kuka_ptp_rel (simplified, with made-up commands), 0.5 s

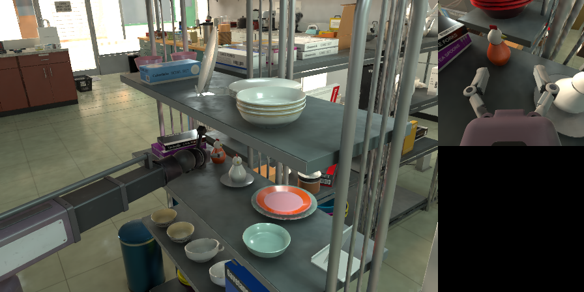R joints -61 121 115 46 -20 132, 448 807 90, 24 94 -24, 97 -25 0, 61. Torso joints 510. Camera 732 -303 599, -21 90 -39, 98 21 -4

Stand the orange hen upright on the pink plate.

PTP_REL {A1 -3.13, A2 15.6, A3 15.7, A4 -11.38, A5 1.42, A6 11.83}
